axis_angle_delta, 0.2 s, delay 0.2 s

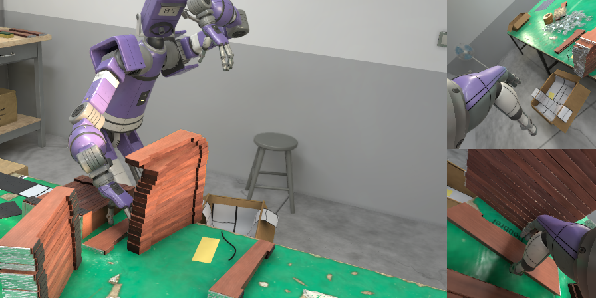R 498 -611 777, 0 -2 -100, 99 14 0, 70, tips 15 4 124, 21 89 125, 4 90 125, -12 91 122. L 432 -71 1198, -8 0 -100, -100 0 8, 96, tips 15 12 123, 21 -106 124, 4 -106 125, -13 -107 122. Camera 1512 -1701 1584, -49 80 -34, 83 55 7

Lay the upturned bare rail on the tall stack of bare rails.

right position: 0.1 0.0 -1.2; rotation: -0.83 0.09 -0.56 0.1; gripper: 7.0; thumb: 0.0 0.0 0.0; index: 0.0 0.0 0.0; middle: 0.0 0.0 0.0; ring: 0.0 0.0 0.0
left position: 0.0 0.0 0.0
